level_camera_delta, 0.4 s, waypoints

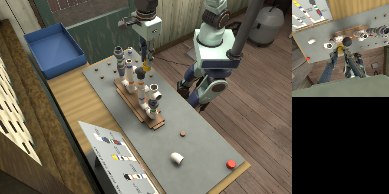R -5 547 613, 0 100 -1, -56 1 83, 22. Base. Camera 926, -1 79 61, 100 1 0

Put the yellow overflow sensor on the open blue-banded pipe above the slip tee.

R437501581501500500478 B500500500
